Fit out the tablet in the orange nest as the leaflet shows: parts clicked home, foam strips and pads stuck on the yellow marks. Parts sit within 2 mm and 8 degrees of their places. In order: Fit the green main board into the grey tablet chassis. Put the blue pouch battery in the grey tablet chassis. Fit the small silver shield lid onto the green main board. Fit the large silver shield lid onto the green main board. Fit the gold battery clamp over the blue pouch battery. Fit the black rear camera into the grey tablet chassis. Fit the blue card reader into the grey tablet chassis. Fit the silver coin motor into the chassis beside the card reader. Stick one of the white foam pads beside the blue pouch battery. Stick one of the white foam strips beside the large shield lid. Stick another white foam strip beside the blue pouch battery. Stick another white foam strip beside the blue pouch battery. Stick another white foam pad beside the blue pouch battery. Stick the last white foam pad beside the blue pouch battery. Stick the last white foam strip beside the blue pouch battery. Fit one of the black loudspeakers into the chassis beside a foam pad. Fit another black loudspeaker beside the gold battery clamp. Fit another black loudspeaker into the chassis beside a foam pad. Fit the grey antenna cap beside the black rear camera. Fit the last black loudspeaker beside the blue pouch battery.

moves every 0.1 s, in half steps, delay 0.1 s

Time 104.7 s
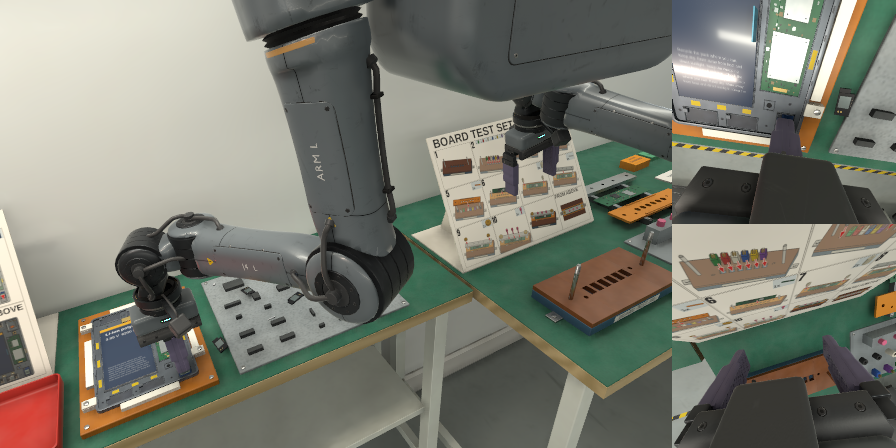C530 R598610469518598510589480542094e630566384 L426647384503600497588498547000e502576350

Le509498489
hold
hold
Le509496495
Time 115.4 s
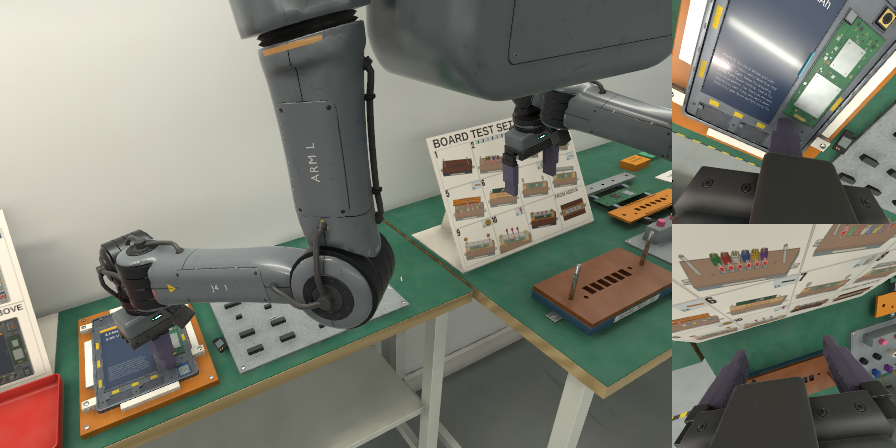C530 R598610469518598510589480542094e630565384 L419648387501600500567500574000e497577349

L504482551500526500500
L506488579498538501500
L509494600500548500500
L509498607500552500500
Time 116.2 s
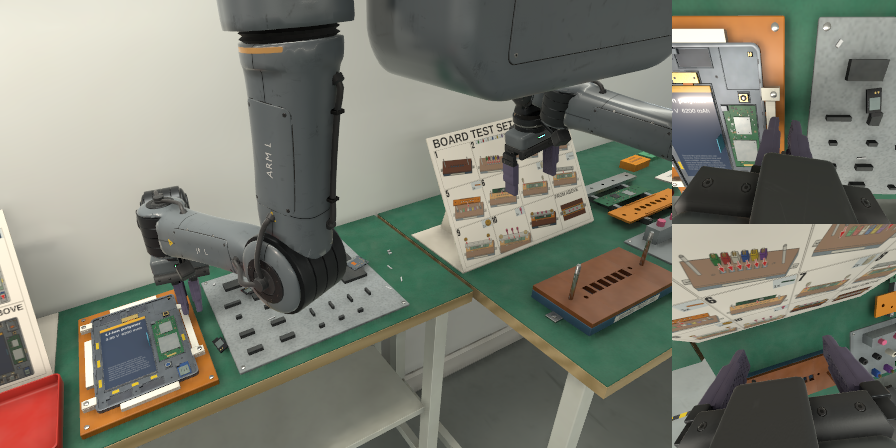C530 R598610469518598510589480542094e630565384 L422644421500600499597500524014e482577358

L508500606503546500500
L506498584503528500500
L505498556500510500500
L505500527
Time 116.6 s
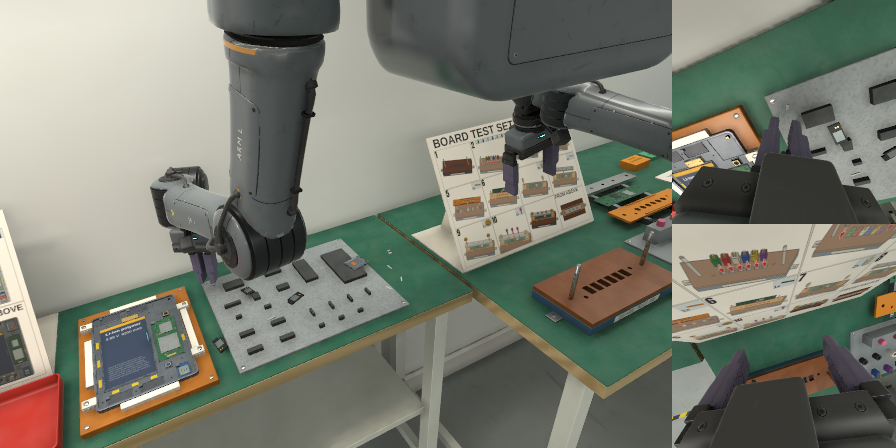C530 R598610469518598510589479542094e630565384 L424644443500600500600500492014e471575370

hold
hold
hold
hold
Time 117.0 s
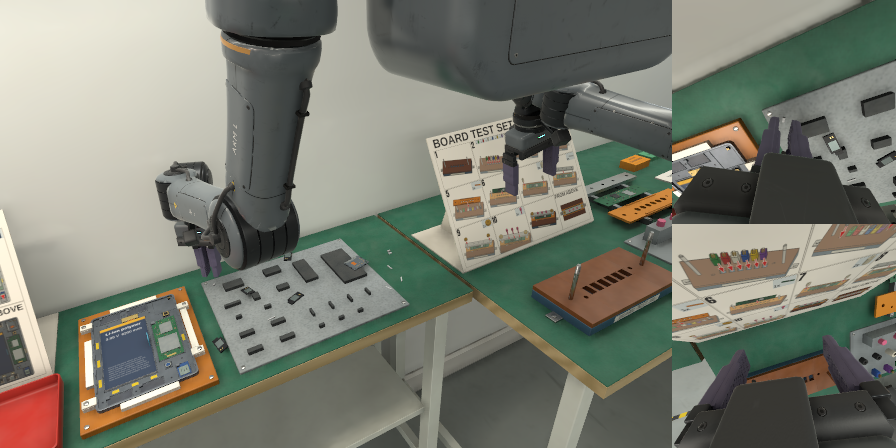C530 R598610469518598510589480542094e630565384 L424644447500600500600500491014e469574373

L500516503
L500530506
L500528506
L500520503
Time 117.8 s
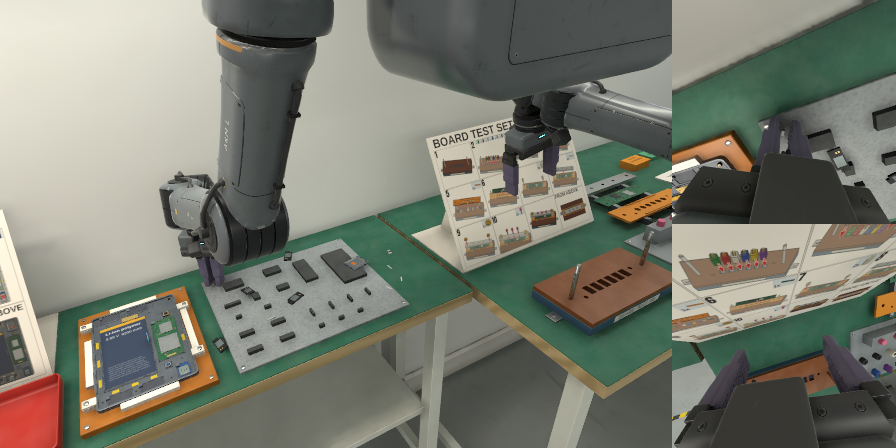C530 R598610469518598510589480542094e630565384 L424651447500600500600500491014e466573373

L500504500500500500497
L500502500500500500496
hold
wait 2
L501502502500500500497
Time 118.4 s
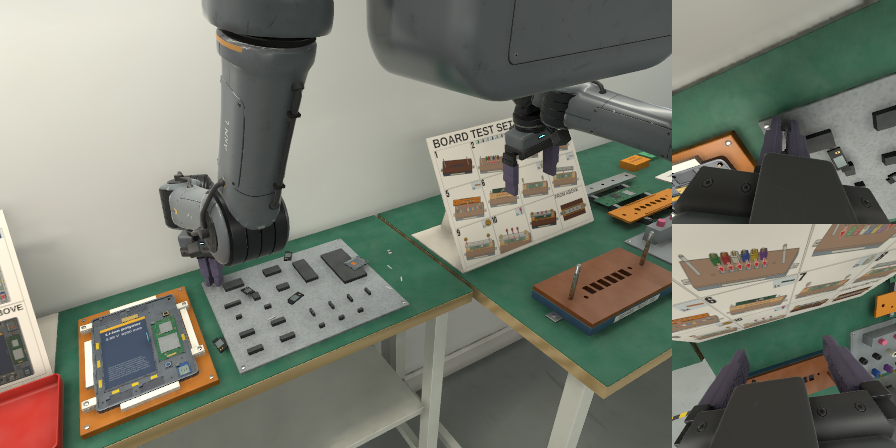C530 R598610469518598510589480542094e630565384 L424651448500600500600500491010e466573373

hold
L500502500500500500497
hold
hold
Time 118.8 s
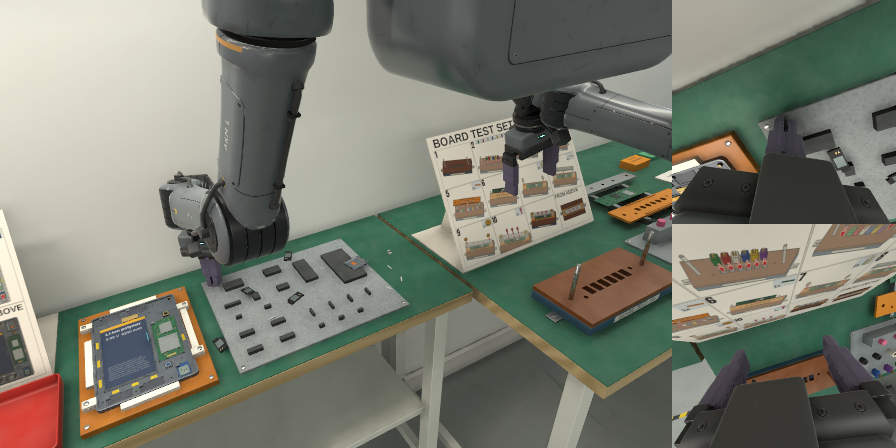C530 R598610469518598510589480542094e630565384 L424651448500600500600500491003e466573373

L502494499500500500509
L502484499
L500472500
L498466501
L500478500
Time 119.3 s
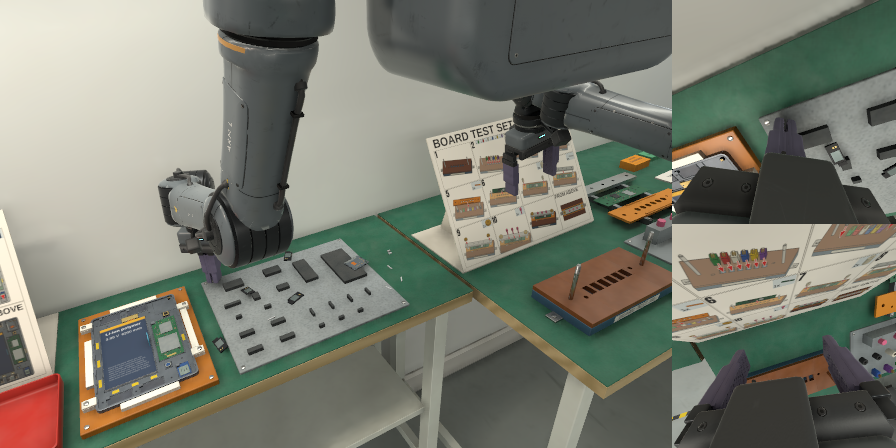C530 R598610469518598510589480542094e630565384 L424648448500600500600500491003e468573373

hold
hold
hold
hold
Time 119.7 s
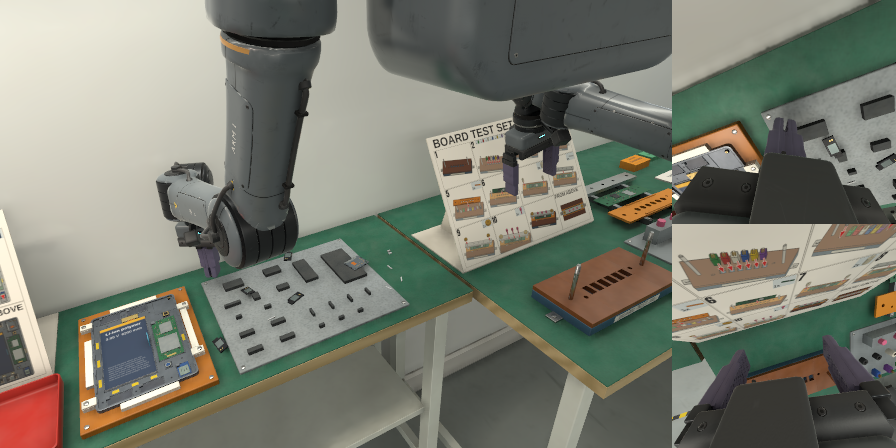C530 R598610469518598510589480542094e630565384 L424645448500600500600500491004e469574373

hold
L495500473500512500500
L492500441500528500500
L489502407500544500500
L487502388500554500500
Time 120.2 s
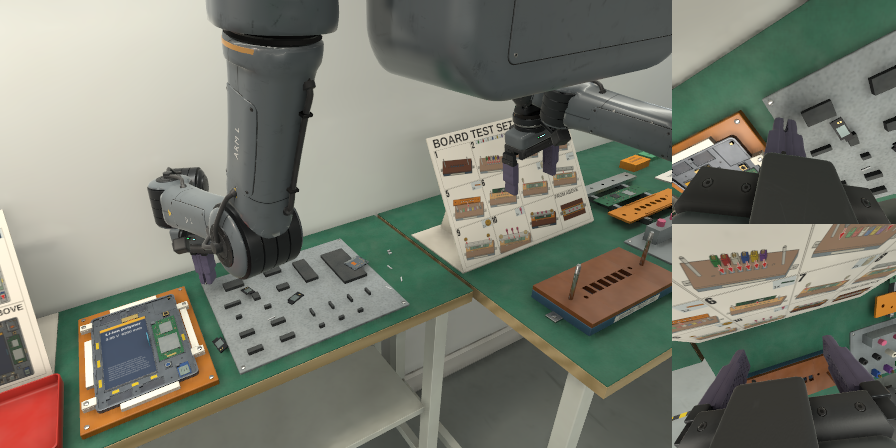C530 R598610469518598510589480542094e630565384 L423645439500600500597500477004e470575369

L486500381499556498500
L486500381499556498500
L484502382500558500500
L483502381498558501500e520502452
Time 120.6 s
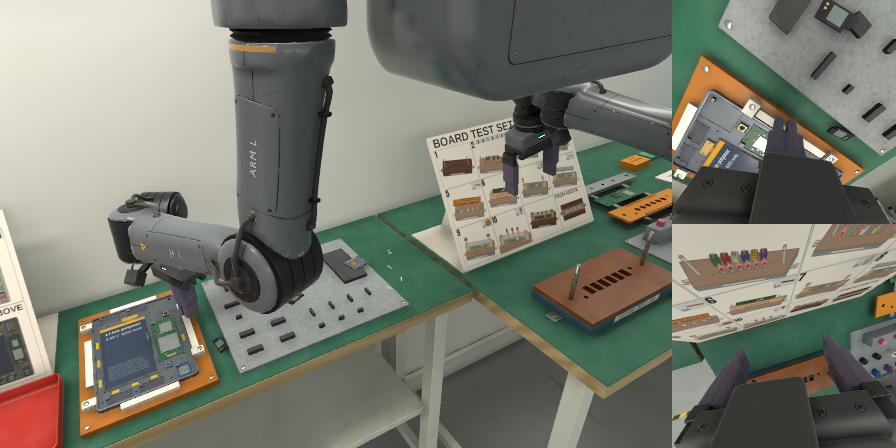C530 R598610469518598510589480542094e630566384 L420645413500600500578500438004e476577356

L485502379497556500500e532502460
L488504387499552498500e538500468
L490508411500532500500e527498470
L490510438e512498471
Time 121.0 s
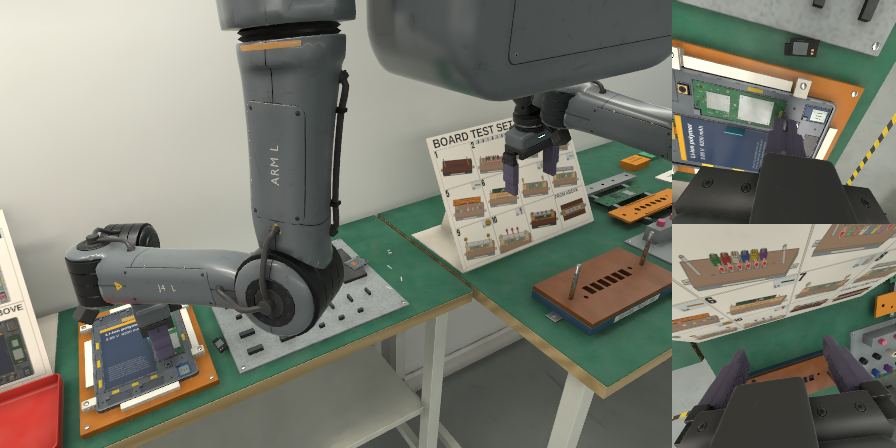C530 R598610469518598510589480542094e630566384 L417645387500600500548500412004e483577347

L493504470e503498482
L499500493e500498494
hold
hold
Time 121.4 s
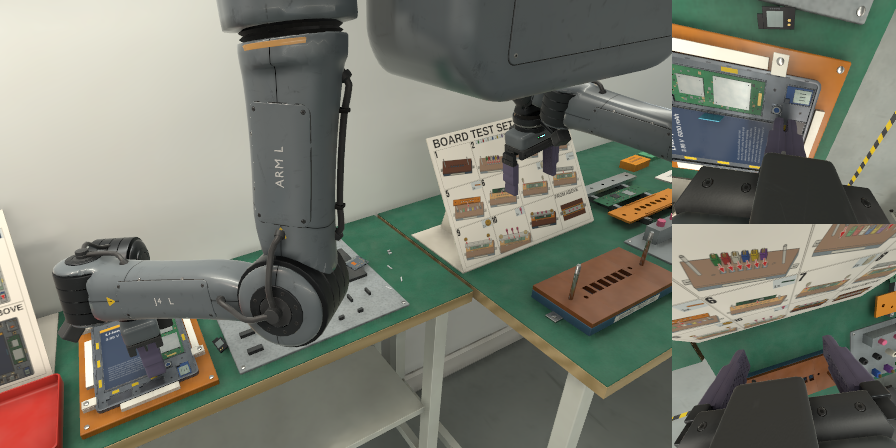C530 R598610469518598510589480542094e630566384 L416646382500600500547500411004e484577343

L500504500
L501508502
L501508502
L500506500500502500510
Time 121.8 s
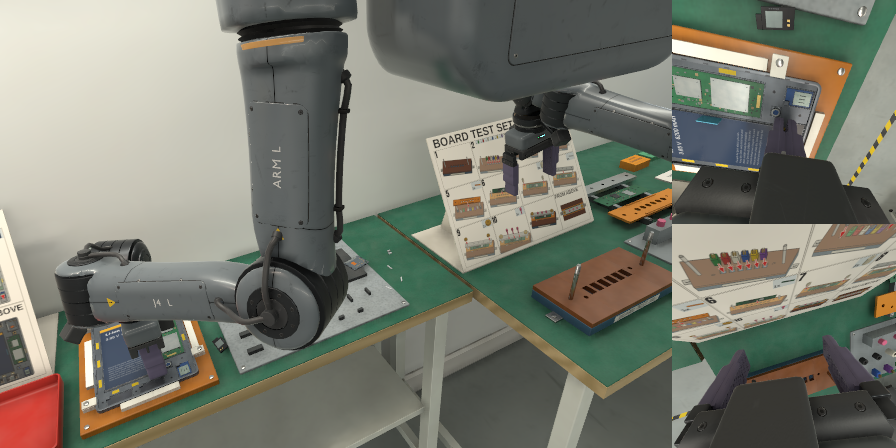C530 R598610469518598510589480542094e630566384 L416647382500600500547500412004e484576342

L500502500500500500509
L500500500500500500500
hold
hold
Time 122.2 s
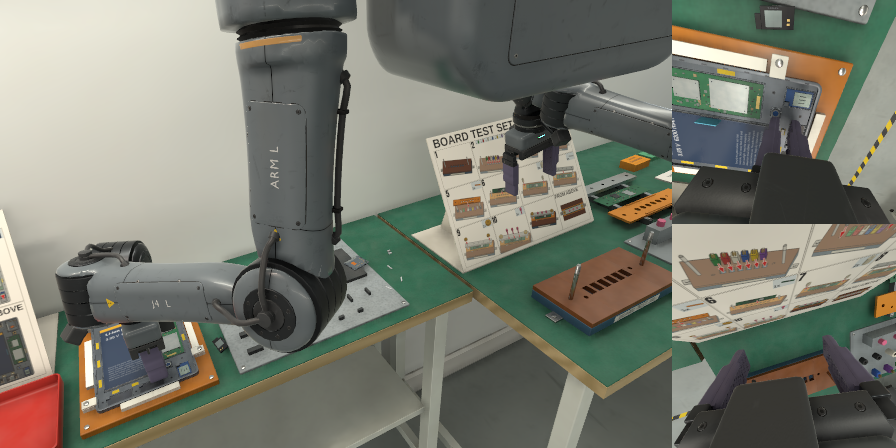C530 R598610469518598510589480542094e630566384 L416648382500600500546500411014e484576341

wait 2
L500496500
L500490500502500499500
L502488499505500490500e515510576
L509494498509500482500e514508622
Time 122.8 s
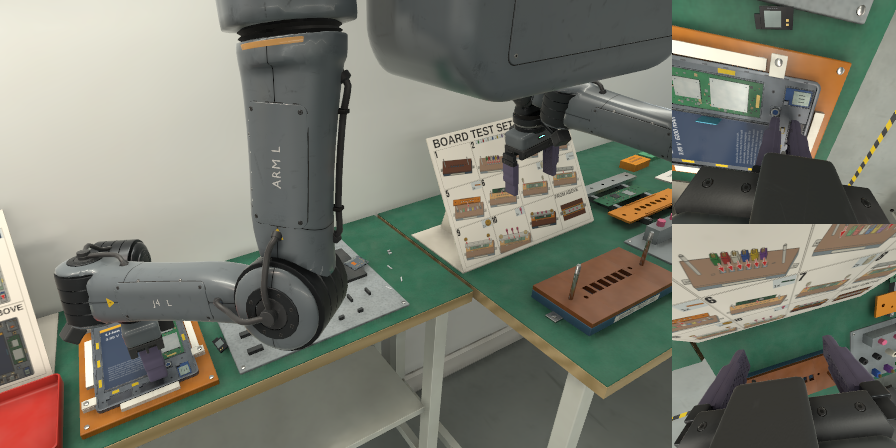C530 R598610469518598510589480542094e630566384 L416646381501600501546500411013e485577348

L515502506508500485500e508502587
L508506504e502498524
L500504494499500498500e502500499
hold
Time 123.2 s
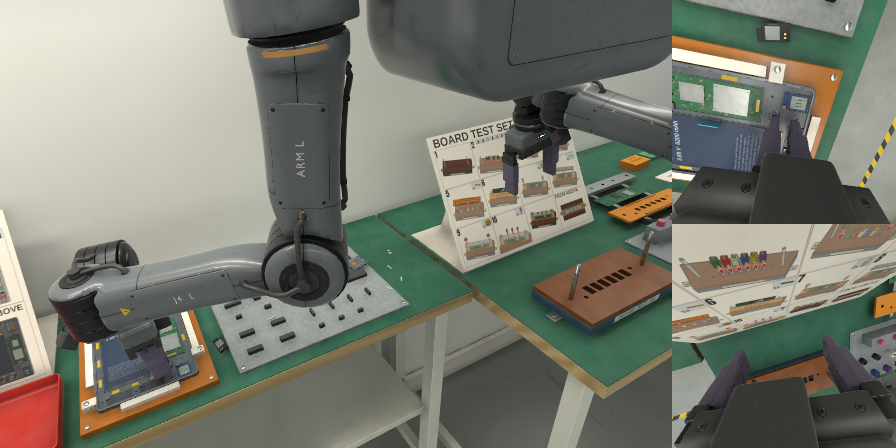C530 R598610470518598510589479542094e630566384 L418647382509599505546501411013e486578359

hold
L501500502
hold
L500500500e492500496
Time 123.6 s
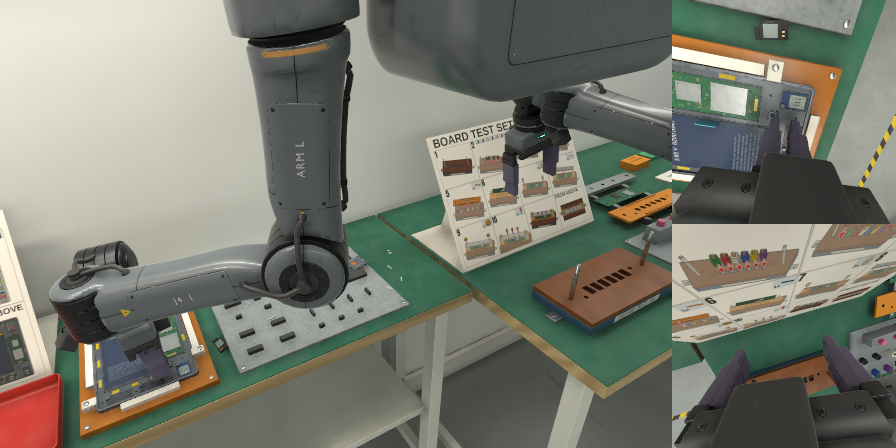C530 R598610469518598510589480542094e630566384 L418647382509599505546500411013e486578359

Le486500493
L497500500500500500505
L500500500
L501500502
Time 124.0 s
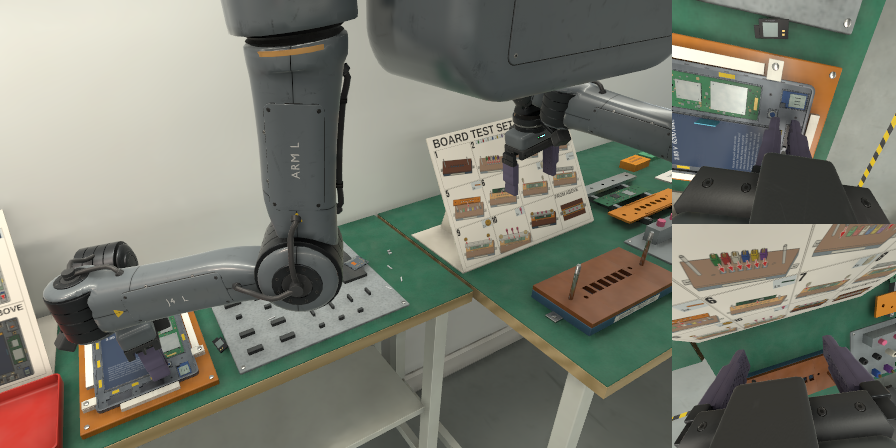C530 R598610469518598510589480542094e630566384 L418647381509599505546500411013e485578358

hold
L498500501500496500500
L498500501502480499500e514498517
L498500501503460495500
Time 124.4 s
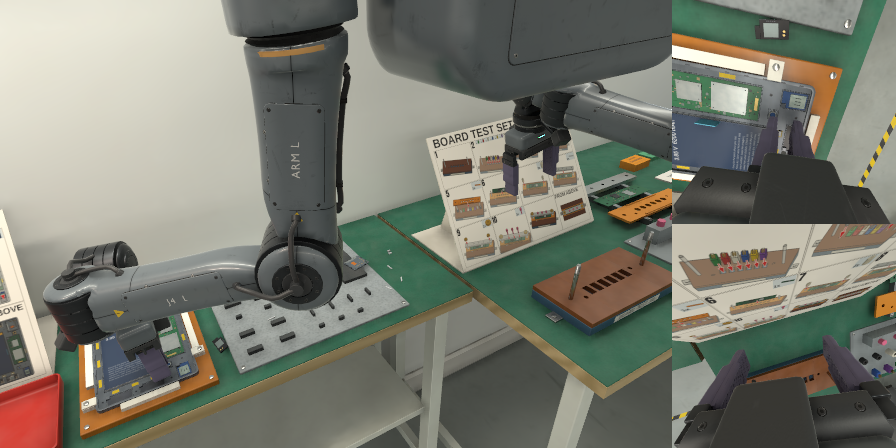C530 R598610469518598510589480542094e630566384 L418647382509599505547500412018e485578358

L498500504505446493500
L495498504506438495500
L496498501506434495500
L497498503508434494500
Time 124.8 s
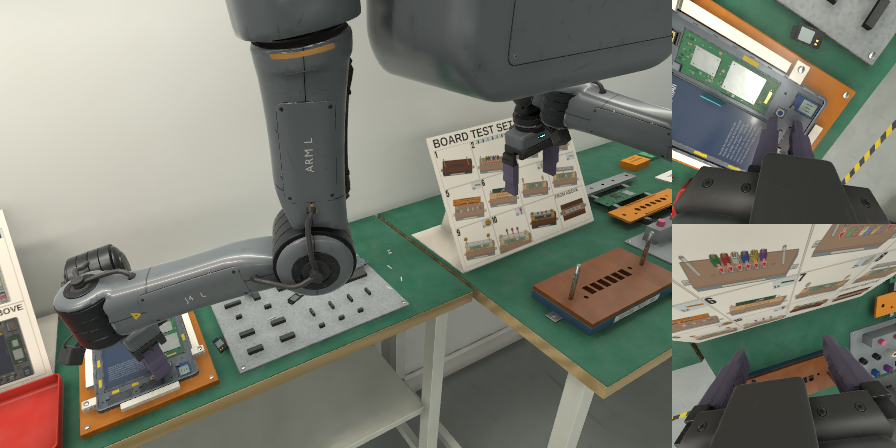C530 R598610469518598510589480542094e630566384 L417647382510599513577500436018e489577365

L494498505509434495500
L492498506509434498500
L494498502507438499500
L497500500506460500500e521498490
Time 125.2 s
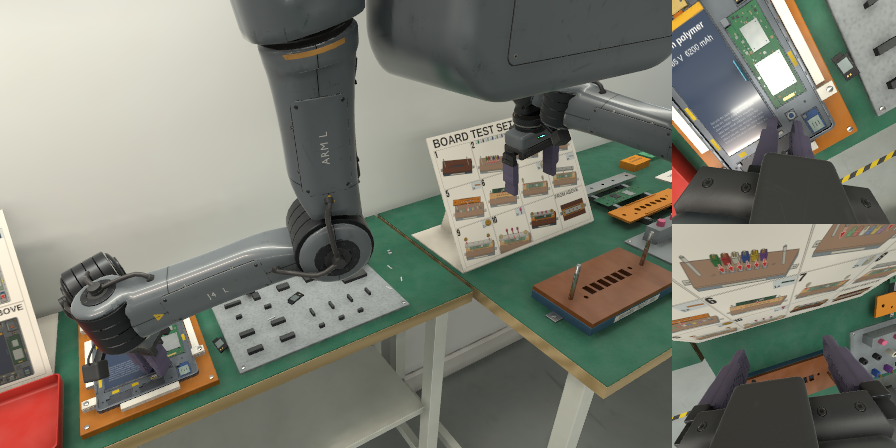C530 R598610469518598510589480542094e630566384 L416646383505597523598500482018e494576370

hold
hold
hold
hold
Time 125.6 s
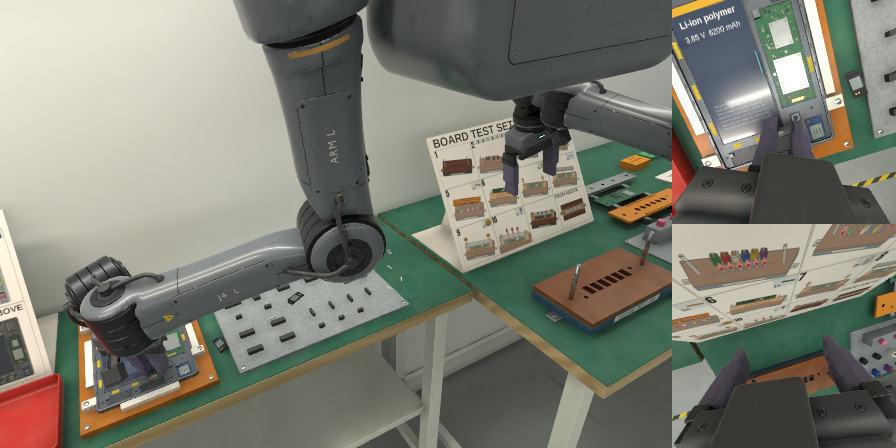C530 R598610469518598510589480542094e630565384 L415646383500597526600500500018e496576369

hold
Le491504484
Le483506465
Le480506451
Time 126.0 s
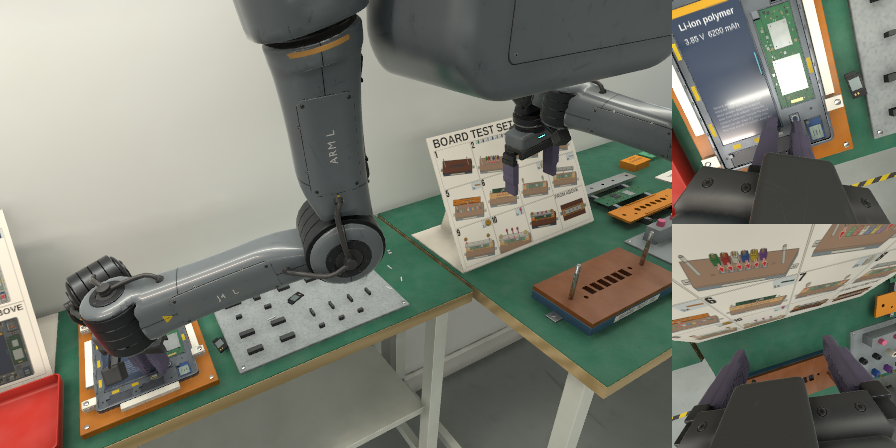C530 R598610469518598510589480542094e630565384 L415646384500597526600500499018e496577367

Le479506444
L500500500e477504438
Le477500433
Le475496427
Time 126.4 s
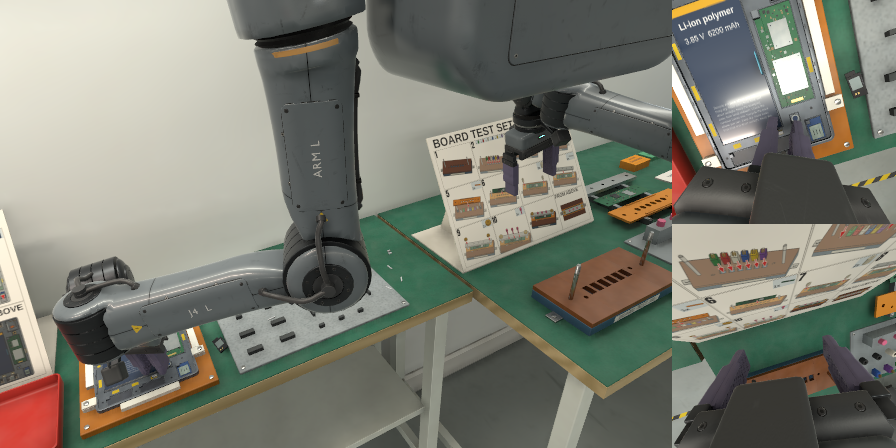C530 R598610469518598510589480542094e630566384 L415646383500597526600500499018e491578355

Le471492422
L500500500503488500500e483488430
L496498501506462500500
L495498504508444501500
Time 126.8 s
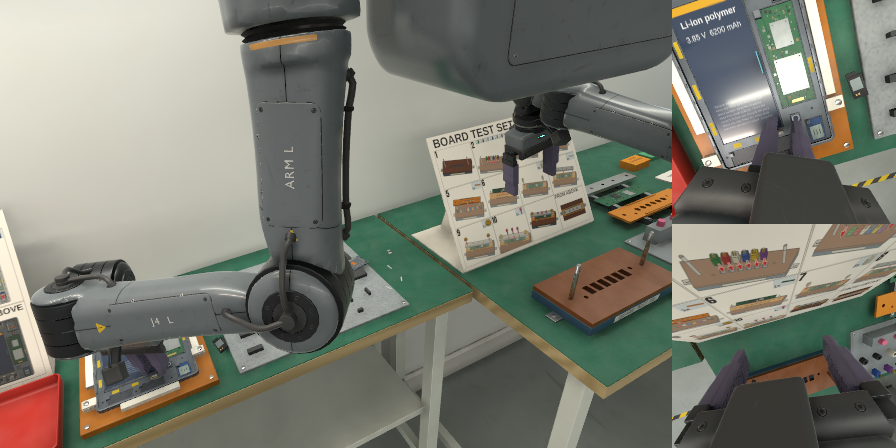C530 R598610469518598510589480542094e629566384 L415646383499597526600500503018e487576339

L495500504510438502500
L493498501508448504500
L496498498503474503500
hold
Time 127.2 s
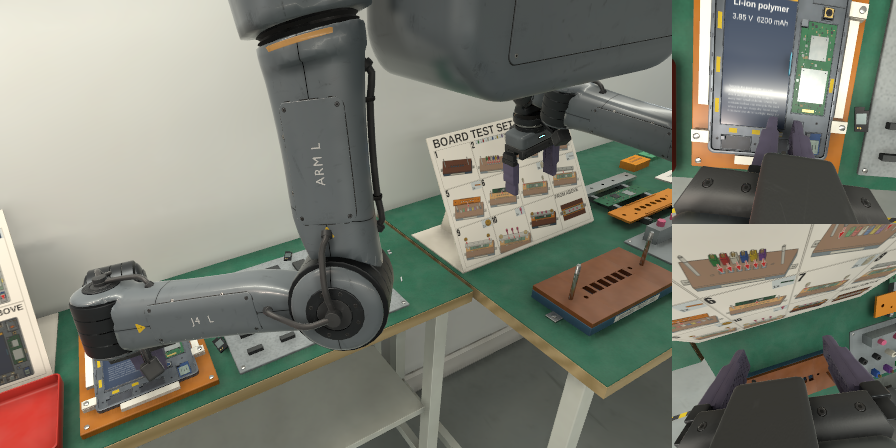C530 R598610469518598510589479542094e630566384 L414646384486595529589500545018e499575340

hold
L500500500500500500500
L499502498
L496506498
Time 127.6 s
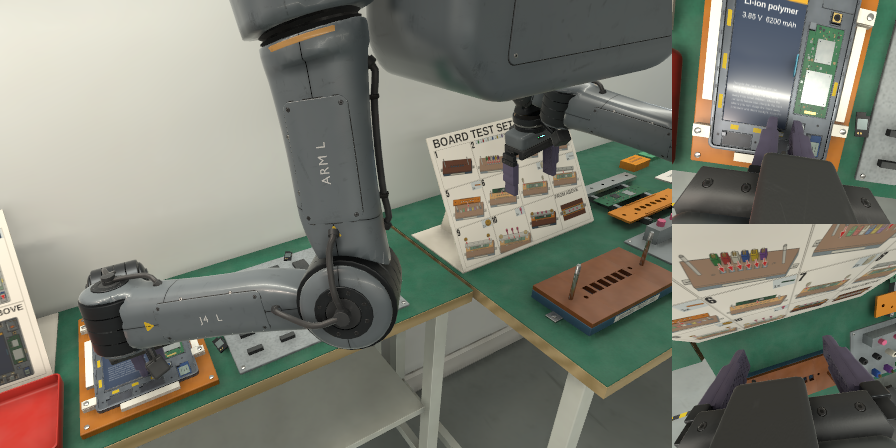C530 R598610469518598510589480542094e630566384 L414646384485595528589500546018e499575340

L496508498501500502500
L499512498
L502512499
hold
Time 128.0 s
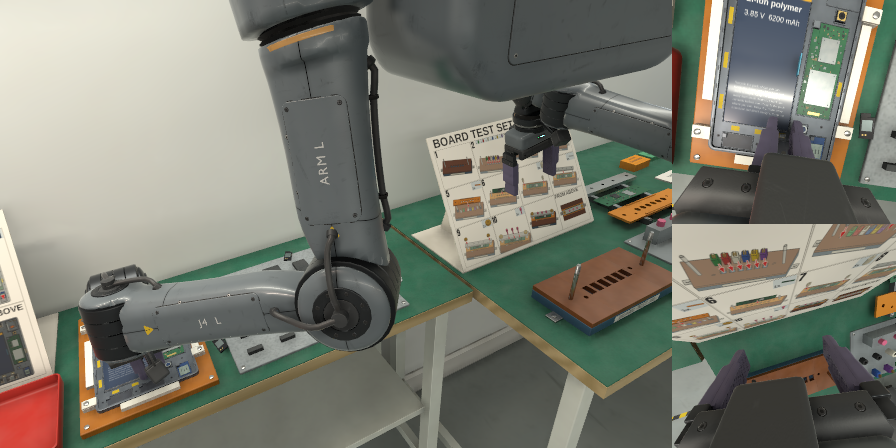C530 R598610469518598510589480542094e630566384 L413648383485595529589500546018e499575339

hold
hold
L501500502
L501496502
L501498502
